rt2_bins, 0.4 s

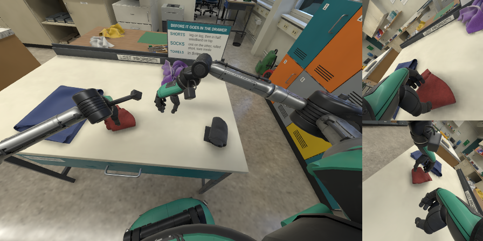R 498 -91 860, -1 0 -100, 47 88 -1, 28, tips 15 25 124, 21 68 126, 4 68 126, -13 69 122, -27 70 109. L 530 116 840, 12 3 -99, -96 -26 -13, 50, tips 15 -14 124, 21 -79 125, 4 -79 125, -12 -79 122, -27 -82 109. Base. Head -17 41. Camera 163 -25 1227, 58 -22 -79, -29 -96 6

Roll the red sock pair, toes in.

0 128 128 128 128 128 128 182 128 128 128 128 128 128 128 128 128 128 128 128 128 128 128 131 128 112 128 128 129 123 128 128 128 128 128 128 128 128 128 128 128 128 128 128 128 128 128 128 128 128
